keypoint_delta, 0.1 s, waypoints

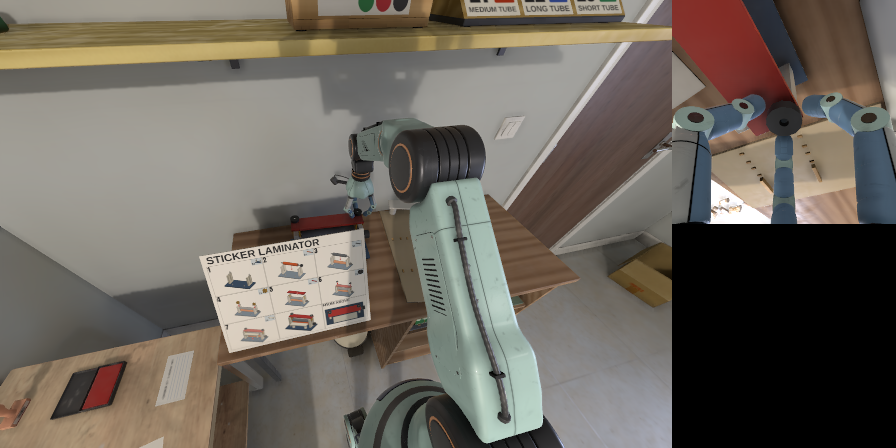R 80 559 602, 1 100 0, 75 -1 66, 38, tips 0 -27 147, 23 13 146, -24 14 147. Base. Camera 715, 0 72 69, 100 0 0

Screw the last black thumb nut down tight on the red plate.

R500500501547499484452500514i500500500m500499500 B501501500
